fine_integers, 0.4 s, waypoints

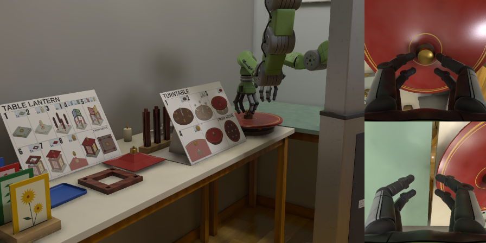R 548 -197 132, 0 0 -100, -37 93 0, 42, tips 18 -29 147, 18 29 147, -18 29 146, -18 -29 146. L 482 17 99, 0 0 -100, -99 -17 0, 41, tips 19 29 146, 18 -28 147, -18 -28 146, -18 28 146. Base. Camera -1043 1349 514, 83 -52 -22, -53 -85 -2
54769,-19689,13177,-5856,30845,-42,4205,1832,-2931,14666,1842,2874,14655,-1842,2906,14637,-1842,-2944,14648,48233,1712,9862,23999,-20268,60,4093,1862,2865,14638,1842,-2828,14675,-1842,-2835,14647,-1842,2811,14643,0,0,0

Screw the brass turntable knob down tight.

54808,-19731,13170,-5712,30859,-78,4158,1831,-2942,14666,1842,2898,14724,-1842,2942,14636,-1842,-2917,14684,48208,1676,9839,24097,-20138,47,2785,1862,2065,14638,1842,-1928,14675,-1842,-2035,14647,-1842,2011,14643,-6,-73,-1
